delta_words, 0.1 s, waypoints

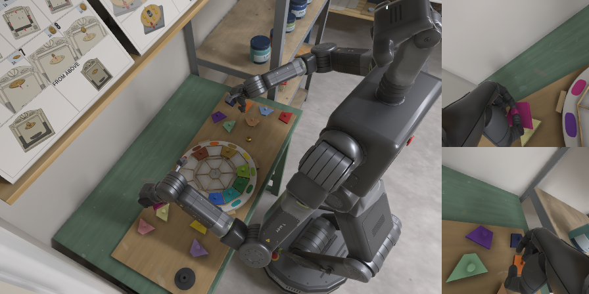R 16 980 898, -1 100 0, -46 0 89, 14, tips 17 26 107, 17 68 108, 7 43 74, -10 41 66, -22 39 60. L -280 972 460, 0 100 -1, 94 0 -35, 2, tips 18 -34 106, 18 -57 108, 7 -45 62, -10 -42 56, -22 -42 51. Base. Camera 1051, -5 82 57, 100 6 0

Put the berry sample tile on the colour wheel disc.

R right 35 down 21 away 49 cw 21 tipright 1 open 1t500500500i501501500m500500500r500500499l500500500 L right 28 away 39 tipaway 1 cw 38 close 2t500495498i501506497m500501501r500501501l500500500 B500500500
